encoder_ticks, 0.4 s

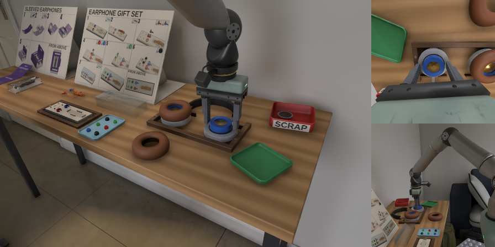R joints 45 54 10 80 -12 47 -35, 523 -381 43, 0 0 -100, -7 100 0, 66. Torso joints 500. Camera 29 -608 374, 70 48 -53, 53 -84 -6
2557,2660,2166,2962,1917,2579,1655,66,500

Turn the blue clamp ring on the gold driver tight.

2630,2679,2287,2957,1785,2606,1192,66,500
